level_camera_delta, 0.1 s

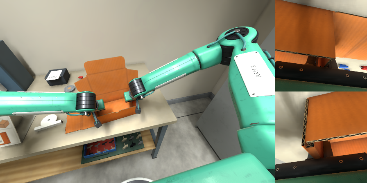R -31 503 460, -16 87 47, -94 1 -33, 10. L -235 507 380, -17 87 47, -94 0 -34, 20. Base. Camera 529, 0 69 73, 100 0 0

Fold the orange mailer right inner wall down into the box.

R499501502501499501495 L505469485501500501501 B500500500
